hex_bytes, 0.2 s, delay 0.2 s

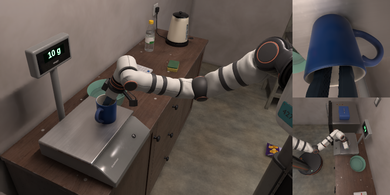R -122 605 755, -41 91 11, -25 0 -97, 18. Camera 780, 4 59 81, 100 -6 0

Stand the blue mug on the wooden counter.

7E185469382674B831D03
